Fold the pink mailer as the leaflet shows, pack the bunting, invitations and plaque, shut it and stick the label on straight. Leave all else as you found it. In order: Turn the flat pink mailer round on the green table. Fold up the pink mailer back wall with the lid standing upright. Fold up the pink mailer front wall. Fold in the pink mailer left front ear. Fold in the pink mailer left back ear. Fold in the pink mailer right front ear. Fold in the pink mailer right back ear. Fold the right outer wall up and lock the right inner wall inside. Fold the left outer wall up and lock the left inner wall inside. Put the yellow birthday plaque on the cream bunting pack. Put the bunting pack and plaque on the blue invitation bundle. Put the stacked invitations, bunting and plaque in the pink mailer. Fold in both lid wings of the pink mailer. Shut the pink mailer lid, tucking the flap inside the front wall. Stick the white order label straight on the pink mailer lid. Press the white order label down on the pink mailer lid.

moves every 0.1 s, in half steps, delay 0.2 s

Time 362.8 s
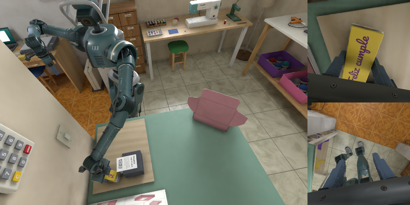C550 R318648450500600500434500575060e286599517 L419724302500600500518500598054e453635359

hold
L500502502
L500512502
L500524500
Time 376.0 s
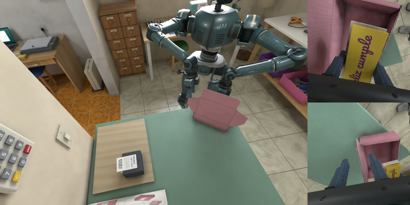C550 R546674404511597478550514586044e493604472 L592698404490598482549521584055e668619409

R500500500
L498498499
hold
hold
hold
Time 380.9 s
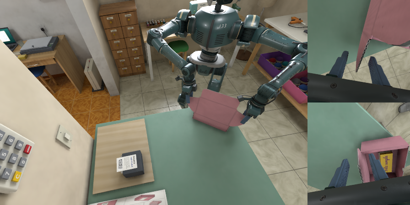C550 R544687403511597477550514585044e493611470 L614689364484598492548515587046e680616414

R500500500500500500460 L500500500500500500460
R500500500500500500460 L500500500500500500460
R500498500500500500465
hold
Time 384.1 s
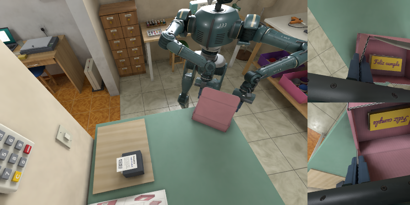C550 R563690409479590461589501454002e511611460 L611692383479592466417501555002e692619421

R516522515473518509500 L506522515471482524500
R513528519470510513500 L510528514466490523500
R509530518469506518500e548532486 L511530512464494521500
R509532518470502520500e539558491 L513532511464496521500e512520514
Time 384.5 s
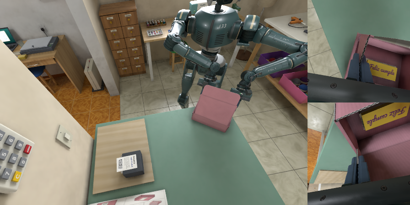C550 R566694411469581450581495441002e519613457 L610696386472582450410495543002e694623423

R506532517470500520500e530578495 L515534511464498519500e513536519
R506532515469500518500e531572499 L513532509465500517500e508542517
R504522509482500511500e523544501 L512524505478498512500
L506510501491498504500
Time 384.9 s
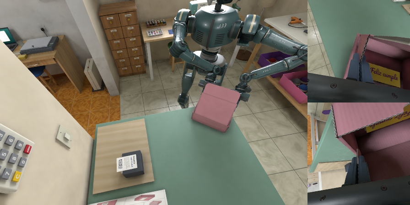C550 R568701415457559431582493443002e530627455 L612703390460560430411493545002e699631428

R499500502500500500500 L503502497
L503502497
hold
R498500500502502500518
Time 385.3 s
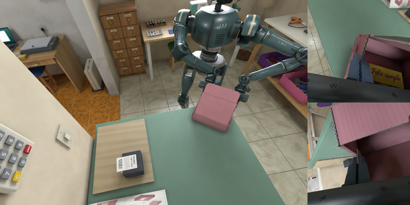C550 R569702415456556429582493443002e531629455 L613704390459557429411493545002e699632429

hold
hold
hold
R503494505500498500500
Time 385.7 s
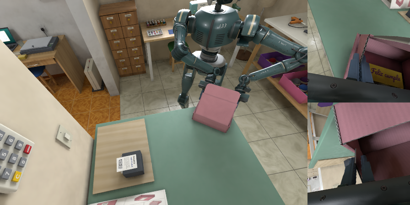C550 R568702415456556430582493443016e531629455 L613704390460556428411493544002e699632429

R511470530503492505500
R522444554507486511500
R531426560511490503500
R536420555515500492500
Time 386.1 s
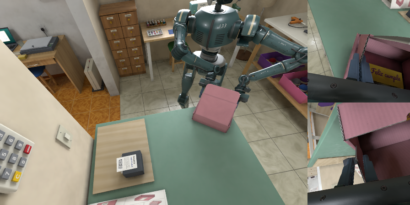C550 R571696421458556429585497447020e531625454 L613704390460556428411493544002e698632429

R536418547519506485500
R536420539522506482540e486464503
R529428516526504481540e481444505
R523440492529500483540e471448507
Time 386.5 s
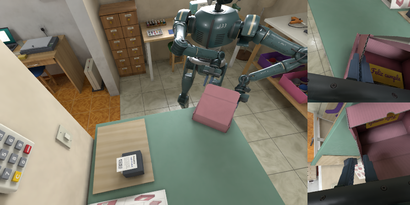C550 R578682431462567436584497446020e530620454 L613704390460556428411493544002e698633429

R517448475533498482540e469466510
R512458466533496482537
R510470456533494482500
R510486448533494482500
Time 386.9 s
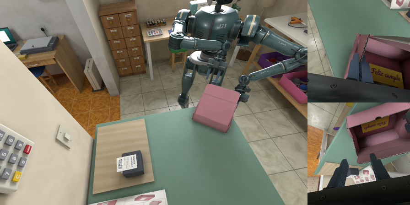C550 R582669429471583453584498445052e525611456 L613704390460556428411493544002e699633429

R508506438533496484500
R509520434529496485500
R517538459518496489500
R523546486509498496500 L500500500500500502518
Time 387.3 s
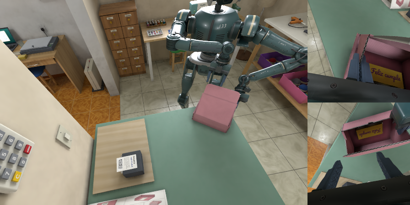C550 R583668417484595473585500448076e521613456 L613704390460556428411493544002e699633429

R518534500
R508514500
hold
L503496503498502499500
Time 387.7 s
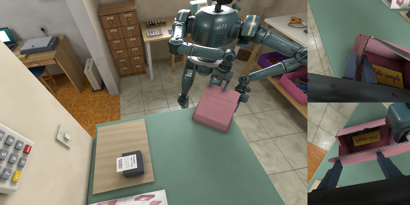C550 R587675413487597480586501449076e525618455 L613704390460556428411493544016e699633429

L523474527495508495500
L544452547493512489500
L555458532507506486500
L552476504523498486500
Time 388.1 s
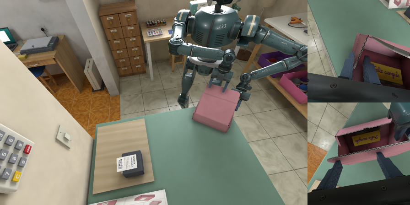C550 R587675413487597480586500449076e525618455 L618699395458556428413497549020e705629435

L548488484534494488500
L542488479536494489540
L526478473534496486540
L508468465531500484540
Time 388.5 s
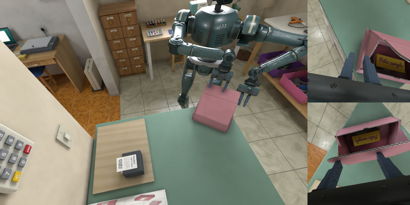C550 R587675413487597479586500449076e525618455 L627695394465570438411496546021e711624443

L494464460533504482536
L490462457534504479500
L472474460536504479500
L448490463536504479500e419488403
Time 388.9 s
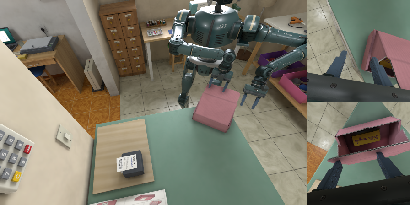C550 R587675414487597479586500449076e525618455 L629688386474586456411497545057e710622441

L425508465534504479500e394486394
L413516466534504479500
L409522466534504479500
L408522467532502480500
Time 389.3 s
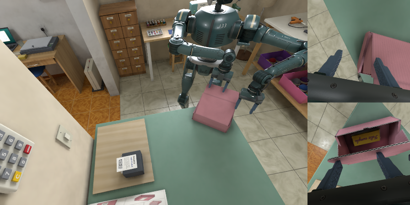C550 R587675413487597479586500449076e525618455 L614688377489598483412498548070e687620418

L409526475532502480500
L410532487532504480500
L420544509532504480500
L429558532532504480500
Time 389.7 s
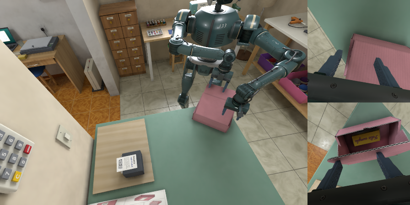C550 R587675414487597479586500449076e525618455 L595694372504600508413499550070e656623406

L454548532523502486500
L479522515
hold
L502500500
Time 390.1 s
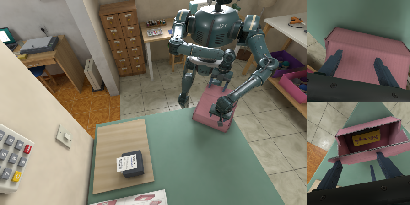C550 R587675413487597479586500449076e525618455 L585703377514596524414500551070e637629406

hold
hold
hold
L499526494
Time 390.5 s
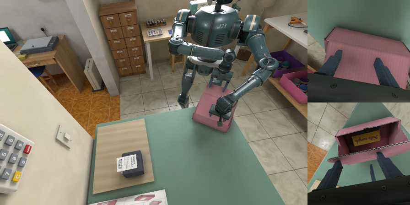C550 R587675414487597479586500449076e525618455 L585703377514596524414500551070e637629406

L496552491
L496554493e475522506
R502504501501500498500 L499536496
R511520512509498494500 L500518500
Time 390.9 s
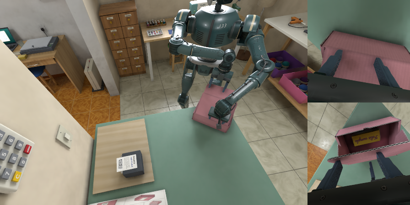C550 R587675414487597479586500449076e525618455 L585709376514596524414500551070e635632406

R521542520518496489500 L502516501500500498500
R527562528515496492500 L502516501
R528572532 L502516501
R528578530 L502516501
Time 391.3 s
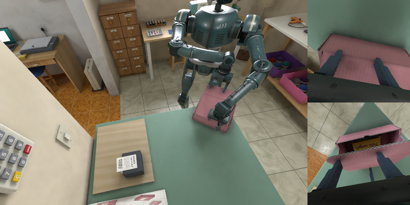C550 R590681416492599487587500450076e525622455 L585711376513596524414499551070e633634407

R527580524 L502516501
R519584518
R514584515
R512580514
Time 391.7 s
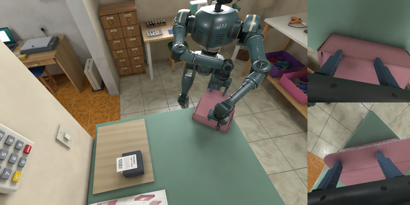C550 R595697423493599487587500451076e529630455 L585712376514596524414499551070e632634407

R510574514502500500500
R507568511
R506564509
R504566507
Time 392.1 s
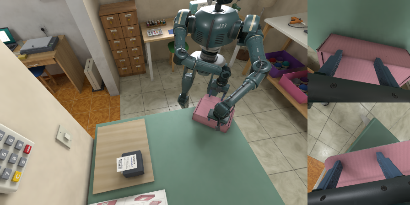C550 R597713425493599487587500451076e533639456 L585712376514596524414499551070e632634407

R501560504
R497538495500500498500
R493508487
R488478478
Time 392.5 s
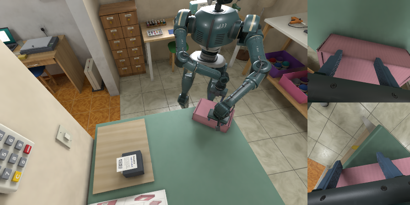C550 R599725427492599488587501451076e536646458 L585712376514596524414499551070e632634407

R485458471
R481448465
R481446465
R482446467
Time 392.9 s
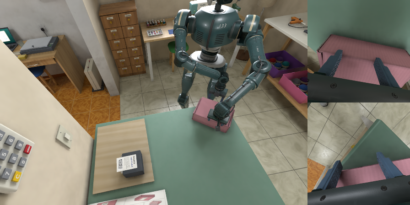C550 R596719423493599488587500451076e534643457 L585712376513596524414499551070e632634407

R484448467
R481458464
R480476462
R485502473
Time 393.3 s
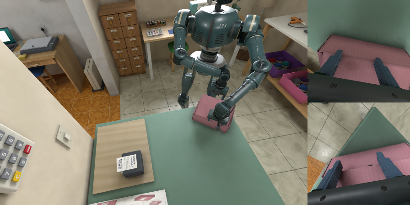C550 R594710419493599488587500451076e532639456 L584712375513596524414499551070e632634407

R495520487
R499520494
R499512496
hold
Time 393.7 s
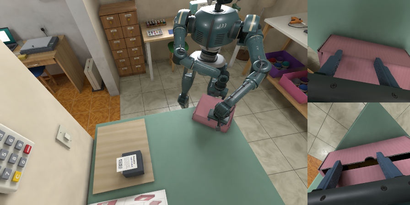C550 R592710415493599488587500451076e531638456 L584712375513596524414499551070e632634407

hold
L506484509501500496500
L513454518505500495500
L521436534513500493500
L531444550518498489500
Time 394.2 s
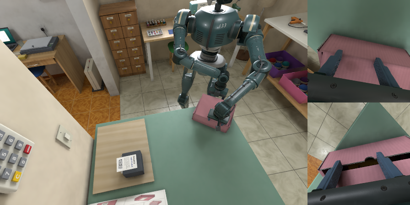C550 R592710415493599488587500451076e531638456 L585709377514596525414500551070e635632406

L536476563516498490500
L538504563509498494500e549494496
L527520545505498497500
L513522521
